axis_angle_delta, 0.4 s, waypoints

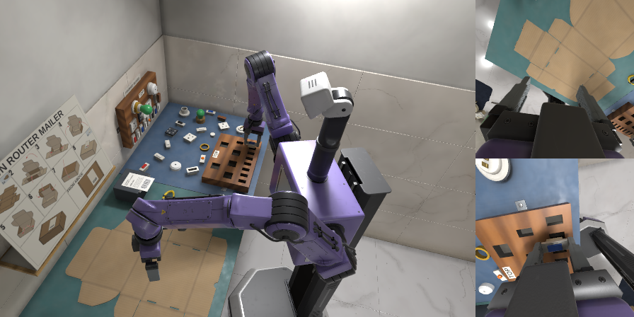R 105 -540 82, 0 0 -100, -92 39 0, 51. L 554 140 273, 0 0 -100, 0 -100 0, 94. Base. Camera 473 655 1162, -18 -70 -69, -98 18 7

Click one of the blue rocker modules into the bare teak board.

right position: -0.7 0.0 -0.8; rotation: -0.10 0.29 -0.95 1.0; gripper: 4.1
left position: 0.0 0.0 0.0
base: 0.0 0.0 0.1
